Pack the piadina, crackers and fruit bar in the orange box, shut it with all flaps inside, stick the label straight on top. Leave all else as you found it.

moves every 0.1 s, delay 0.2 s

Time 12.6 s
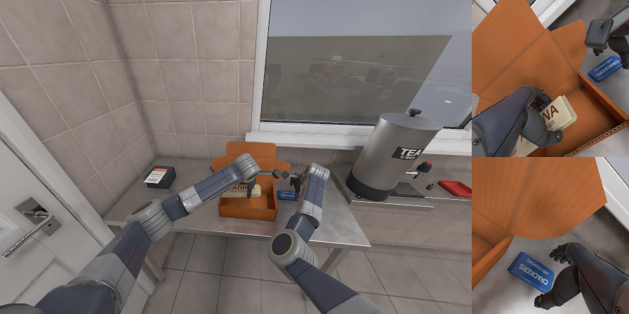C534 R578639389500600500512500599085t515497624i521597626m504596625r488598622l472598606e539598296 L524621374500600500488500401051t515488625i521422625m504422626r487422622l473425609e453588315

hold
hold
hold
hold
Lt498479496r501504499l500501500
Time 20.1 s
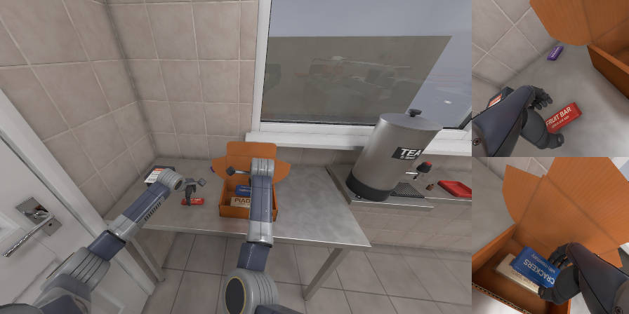C534 R524622374500600500510500599050t515514624i521579625m504578625r488578622l472575609e512601278 L451640381500600499501499400066t515494624i521413626m504412625r488412622l473411609e412604289

R503523503 L502516498500499500500t500489500i500511500m500512500r500512500l499510500
R503530503e505509496 L501512498t500490500i500512500m500512500r500512500l499510500
R502530501e504509495 L501507498t500490500i500513500m500512500r500513500l500511500
R500524499e504508495 Lt500490500i500512500m500512500r500511500l500511500
R500516498 Lt501500500i500502500m500502500l500505500
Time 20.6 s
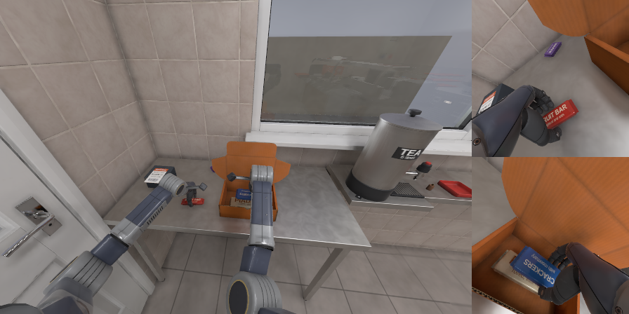C534 R525633376500600500510500599050t515514624i521579625m504578625r488578622l472575609e515605276 L452647381500600499502499400036t515480625i521429626m504429625r488428622l472426610e413607287

R501509499 Lt501492498i500504498r500502499l500504500
Lt501483495i499507497m501500498r500502499
R501500499 Lt501477494i499510497m501504498r500503499
Lt500480495r500503499
Lt500480495i500513497m500506499l500501500
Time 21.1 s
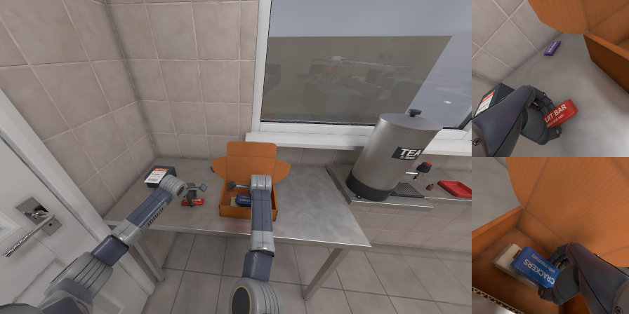C534 R525639376500600500510500599050t515514624i521579625m504578625r488578622l472575609e516607275 L452647381500600499502499400030t516478624i521432625m504432625r487434622l473435610e413607287

Rt500517498i500493500m500494499r500498499
Rt500506500i500498500m500498500r500499500 Lt499480495
Rt500499500i500501500m500501500r500501500l500501500 Lm500505498
Rt500498500i500502500m500502500r500502500l500503500
Rt500497500i500503500m500503500r500504500l500504500
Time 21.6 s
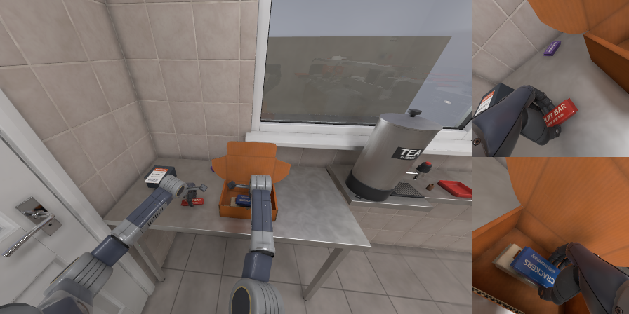C534 R525639376500600500510500599051t516513625i521579626m504579626r488578622l472575609e516607274 L452647381500600499502499400030t516478624i521433626m504433625r487434622l473436610e413607287

Rt500496500i500504500m500504500r500505500l500505500
Rt500494500i500506500m500507500r500508500l500513500
Ri500505500
hold
hold
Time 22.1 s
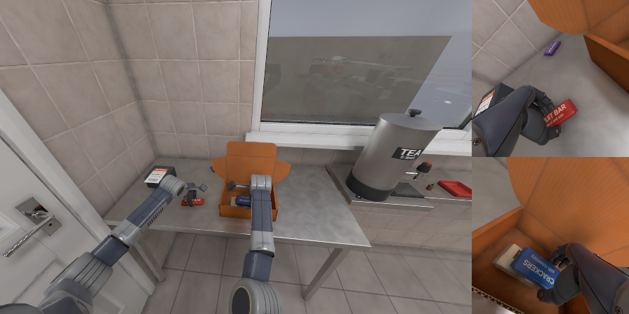C534 R525639376500600500510500599064t516507625i521586626m504585626r488586622l472587610e516607274 L452647381500600499502499400030t515478624i521433626m504433625r487434622l473436610e413607287

Rt499500500 L501498499
L501494499
R501498499t500501500 L502487499
R501492498 L508475499501502500500
R501484497 L516464498500503500500e498484515
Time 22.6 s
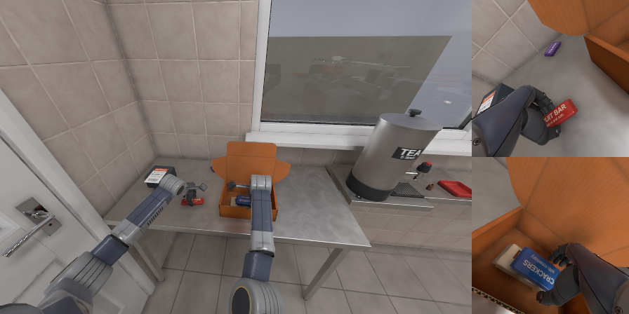C534 R525639376500600500510500599067t515505625i521587626m504587626r488588622l473588610e516607274 L452644381500600500502500400030t515478624i521433626m504433625r487434622l473436610e413607287

R501472495 L526460497500503501500e501480520
R504462493500500501500 L533462496500503501500
R515460489500500504500 L539467496500502500500
R528464486500500506500 L542472496500502500500
R538468487501500508500e503488514 L545479495500502500500e520486523
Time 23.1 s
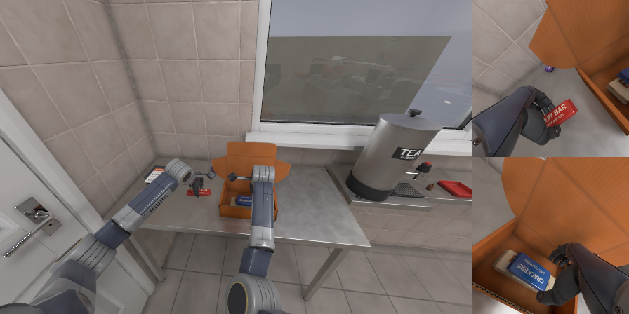C534 R527624373498600500510500599067t515506625i521587626m504587626r488588622l473588610e513603277 L466626380500600500497500400030t515478624i521433626m504433625r487434622l473436610e416598297

R542471491501500508500e506485520 L548486494500502500500e523488521
R542470497500500506500 L549494494500502500500t498479495e527492519
R541468501500500505500 L550499495e530494517
R540467504500500505500 L550502495500502500500e532495515
R540467506500500506500 L550504494e533496513
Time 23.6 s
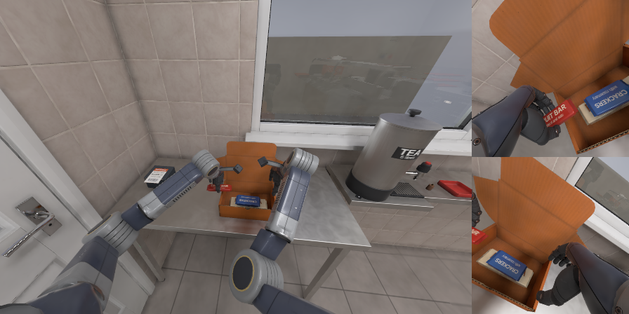C534 R548607370485599502510500599067t515506625i521587626m504587626r488588622l473588610e517594288 L492619378500600500494500400030t514478624i521433626m504433625r487434622l473436610e429593308

R541468507501500508500 L549504494500502500500e533494512
R542470506501500509500 L545503494
R541471506501500509500 L534502495501502499500
R538473506501500508500 L522501497t501479495i500511497m500504499r501504499
R529479504501500505500 L510500498
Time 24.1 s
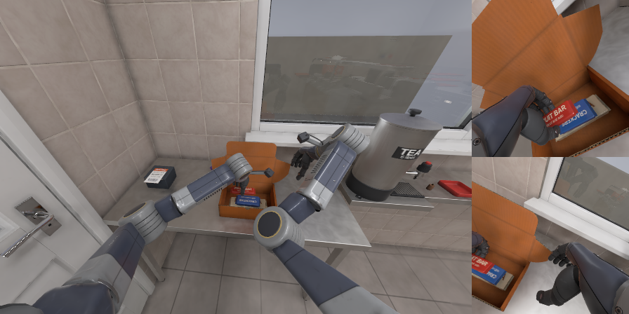C534 R569590374471596503510500600067t515506625i521587626m504587626r488588622l473588610e533578303 L516622375500600500490500401030t514478624i521433626m504433625r487433622l473436610e445590313

R518486503501500502500 L502499499500500500500
R507493501
L499499499
hold
R500500499
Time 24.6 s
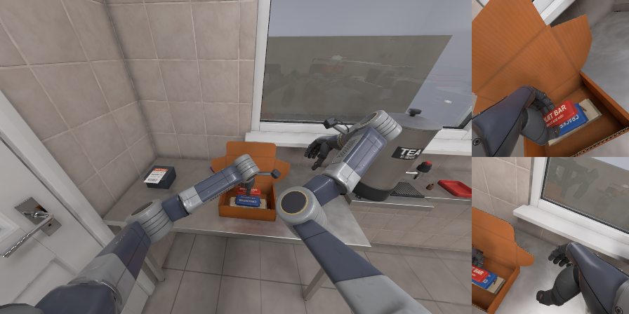C534 R578583376466594503510500600067t515506625i521587626m504587626r488588622l473588610e542572307 L519622375500600500490500401030t514478624i522433626m504433625r488433622l473436610e447590314

hold
hold
hold
R499500498 L498499499
hold
Lt502479495i499511497
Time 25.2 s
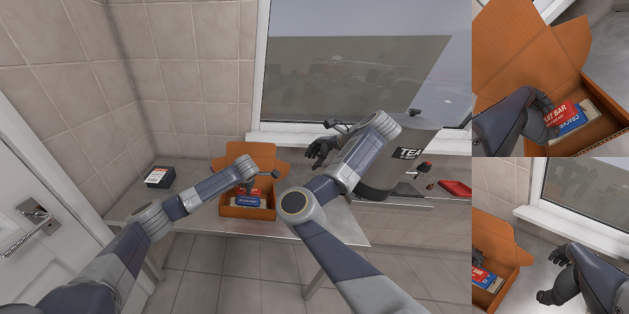C534 R578583376466594504510500599067t515506625i521587626m504587626r488588622l473588610e542572307 L519622375500600500490500401030t514478624i522433626m504433625r488433622l473436610e447590314

hold
hold
L500508501
L500517503
L500526503
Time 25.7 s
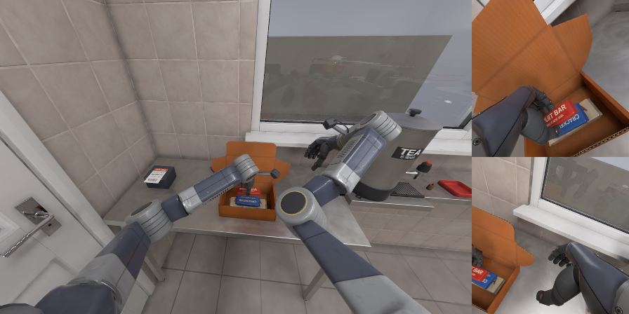C534 R578584376466594504510500600067t515506625i521587626m504587626r488588622l473588610e542572307 L518623375500600500490500401030t515478624i521433626m504433625r488434622l473436610e447591314

L500529502e501509496
L500522500
L499512499
L499505499
hold
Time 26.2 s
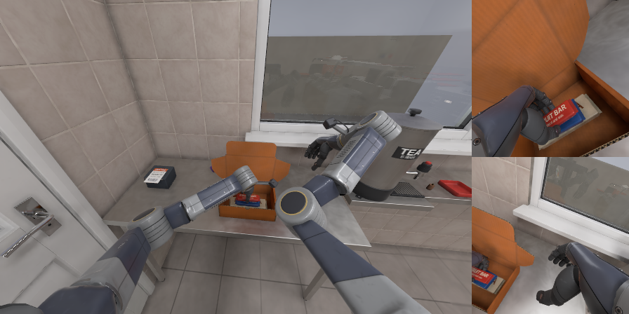C534 R578583376466594504510500600067t515506625i521587626m504587626r488588622l473588610e542572307 L519635376500600500489500401030t515478624i521433626m504433625r488434622l473436610e447595311

hold
hold
R495499499502500499500t500499500i500502500m500502500r500502500l500503499 Lt500489498i500506499m500502499r500502499
R489498498505500497500 Lt499500500i500501500m500501500r500501500
R480497497510500495500l500503499e474512490 Lt500502500i500499500m500498500r500498500l500498500
R473496497514500494500t500499500e467517485 L499498498t500502500i500497500m500497500r500497500l500497500
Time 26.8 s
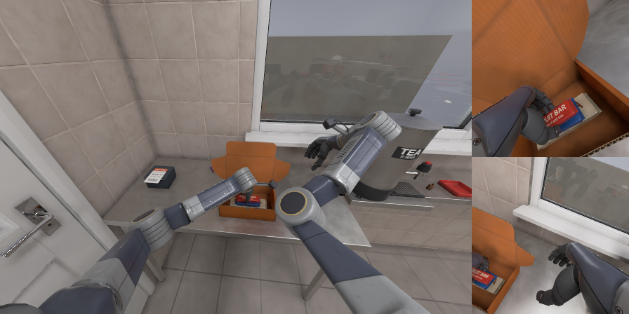C534 R577583376467594506510498599068t515505625i521588626m504588626r488589622l473589609e539574306 L519636376500600500490500401031t515478624i521433626m504433625r488433622l473436610e447595311

R470496496515500493500e467522481 L499492497t500503500i500496500m500496500r500496500l500495500
R469496496515501492500e468524477 L499484497t500506500i500491500m500492500r500490500l500489500
R467496497515501492500e470526474 L495472496500500499500t500504500m500492500r500491500l500487500
R466496497515500492500e473527471 L489463496500500497500i500495499
R464496498516500492500e476528468 L475464498499500494500m500498500
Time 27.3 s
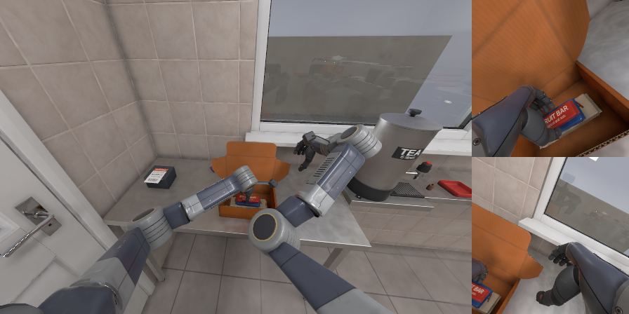C534 R563582376480593531509471595070t515505625i521589626m504589626r488590622l473592608e521586295 L518631376500600500490500401044t515484625i521425626m504426625r488425622l473427610e446593312

R462496499516500492500e480528466 L462469499499500491500t500499500
R462497499515500492500e485528466 L456472501499500491500
R465497500515500492500e490527467 L457471503499500492500
R468498502516500492500 L459470504499500494500
R470499503516500493500 L461469506499501495500
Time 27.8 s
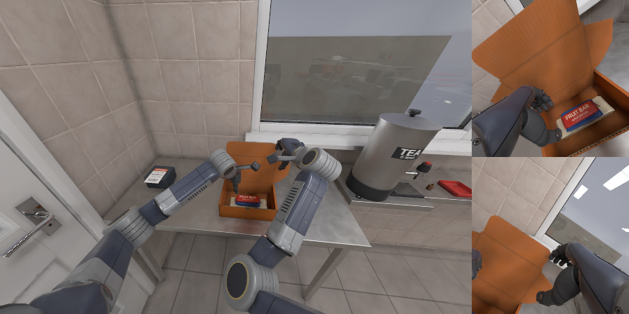C534 R544579377494582556502444583070t515505625i521589626m504589626r488590622l473592608e511601276 L502613376514599499490500401047t515484625i521422625m504422625r488422622l473420610e430593309

R472500503515500493500 L461470508499501494500
R472500504515500492500 L460471510499500493500
R472500506516501492500 L460472512499499493500e483488497
R475500509516501493500 L461472514499499493500e485485498
R486501520512500495500 L462473514500500494500
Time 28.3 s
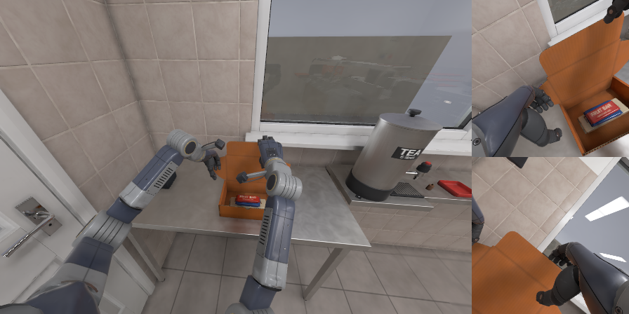C534 R527578380505563578492423563070t515505625i521589626m504589626r488590622l473592608e513613262 L480597381526597497489500401047t515484625i521422625m504422625r488422622l473420610e419588306

R498502531508500498500 L465475513500500496500
R505502528506500500500 L474481511500500498500
R505501518 L484487507500500499500
R503500507 L493493501
R501499501501500500500
